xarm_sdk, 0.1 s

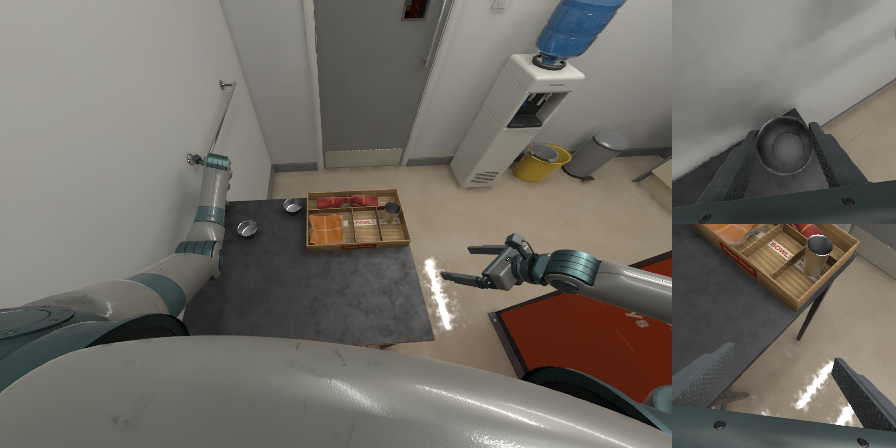R 439 -337 981, 38 39 -84, 71 -70 0, 126. L 666 589 881, 12 48 -87, 97 -24 0, 64. Base. Head 7 57. Camera 125 8 1625, 53 7 -84, 12 -99 0
right.set_servo_cartesian([439.1, -336.9, 981.3, -179.9, -33.1, 45.1])
right.set_gripper_position(837)
left.set_servo_cartesian([665.9, 588.6, 881.0, -179.9, -29.7, 76.1])
left.set_gripper_position(425)
base.move(0.0, 0.0, 0.0)
head.move(6.9, 57.2)

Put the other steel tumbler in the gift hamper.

right.set_servo_cartesian([439.0, -337.2, 981.4, -179.9, -33.1, 45.1])
left.set_servo_cartesian([663.3, 576.7, 910.2, -179.9, -29.7, 76.2])
left.set_gripper_position(379)
base.move(0.1, 0.1, 0.0)
